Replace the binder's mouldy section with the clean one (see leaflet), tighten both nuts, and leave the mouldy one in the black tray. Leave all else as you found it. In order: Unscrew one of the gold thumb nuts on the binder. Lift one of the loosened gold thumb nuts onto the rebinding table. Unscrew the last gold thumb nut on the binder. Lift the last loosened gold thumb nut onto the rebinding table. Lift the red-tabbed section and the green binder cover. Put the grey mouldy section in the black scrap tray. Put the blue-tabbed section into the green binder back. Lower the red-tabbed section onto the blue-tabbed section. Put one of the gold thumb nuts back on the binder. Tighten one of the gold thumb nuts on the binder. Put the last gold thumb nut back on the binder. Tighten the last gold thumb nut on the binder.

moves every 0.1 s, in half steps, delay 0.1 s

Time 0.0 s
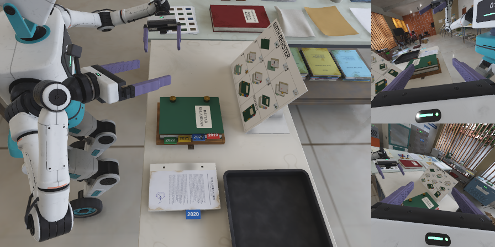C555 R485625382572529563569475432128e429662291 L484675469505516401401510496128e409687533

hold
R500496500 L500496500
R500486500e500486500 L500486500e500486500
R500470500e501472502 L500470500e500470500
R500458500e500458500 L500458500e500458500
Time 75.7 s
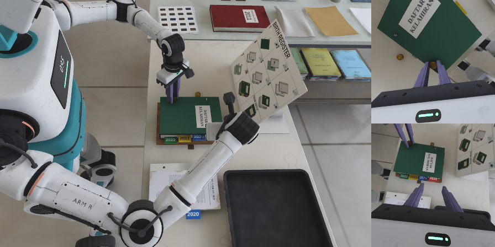C555 R538677365498587550600500505060e486642284 L497700421499600500454500411025e448638478

L503500498500392497500
L502500499500392497500
L502498499502392499500
L502498499500392500500
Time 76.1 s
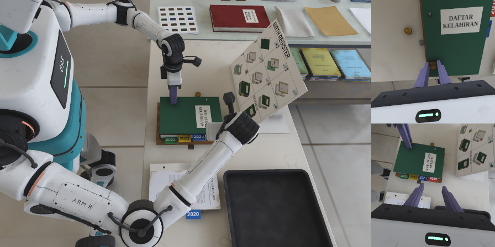C555 R538677365498587550600500505060e486642284 L497700421500600500524500403025e447640477

L503498500499392498500
L503498500499392498500
L503498500502392499500
L503498500502390499500
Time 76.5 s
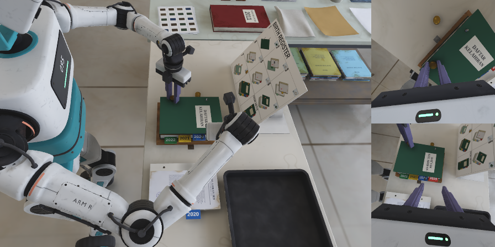C555 R538677365498587550600500505060e486642284 L497700421500600500587500450025e447644476

L502498499500390500500
L502498499499400498510
L502498499499438498508
L500500500500478500500
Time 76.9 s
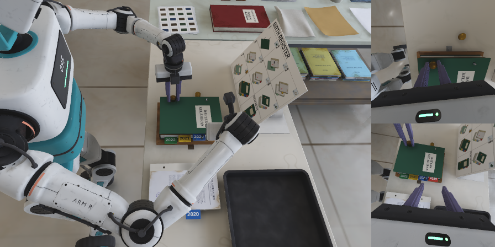C555 R538677365498587550600500505060e486642284 L497700421500600500594500533027e446648474

hold
hold
L500500500500500500500
hold
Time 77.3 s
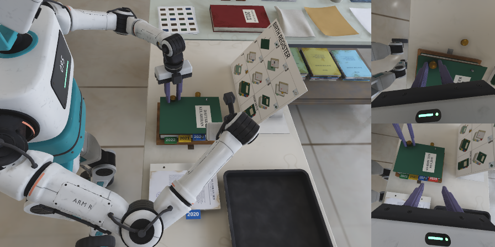C555 R538677365498587550600500505060e486642284 L497700421500600500593500537033e446648474

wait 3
L500500500500546500500
L500500500500592500500
L500500500500606500500
L498500501500608500500
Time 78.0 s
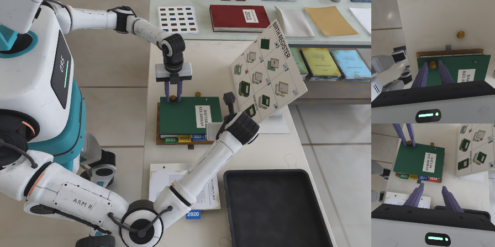C555 R538677365498587550600500505060e486642284 L497700421500600500600500504033e447646475

L500500500500608500500
L500500500500608500500
L500500500500608500500
L500500500500608500500
